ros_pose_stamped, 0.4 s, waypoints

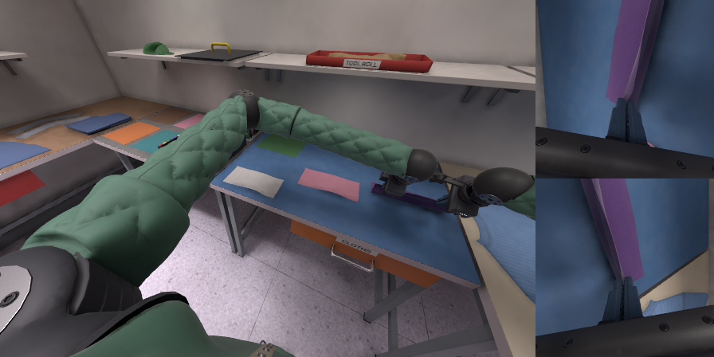R 746 -341 817, 56 -2 -83, 82 -7 56, 2. L 758 -173 817, 56 -2 -83, -83 7 -56, 2. Base. Camera 139 30 1275, 69 31 -65, 41 -91 -1
right_pose: {position: {x: 0.7459, y: -0.3405, z: 0.8173}, orientation: {x: 0.701, y: 0.650, z: 0.208, w: 0.207}}
right_gripper: {position: 0.0019}
left_pose: {position: {x: 0.7580, y: -0.1725, z: 0.8174}, orientation: {x: -0.651, y: 0.701, z: -0.206, w: 0.208}}
left_gripper: {position: 0.0017}
base: {forward: 0.0000, left: 0.0000, turn_left: 0.000}

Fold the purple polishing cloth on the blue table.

right_pose: {position: {x: 0.7086, y: -0.3389, z: 0.7922}, orientation: {x: 0.692, y: 0.644, z: 0.232, w: 0.229}}
right_gripper: {position: 0.0037}
left_pose: {position: {x: 0.7216, y: -0.1707, z: 0.7926}, orientation: {x: -0.643, y: 0.693, z: -0.229, w: 0.230}}
left_gripper: {position: 0.0000}
base: {forward: 0.0001, left: 0.0000, turn_left: 0.000}
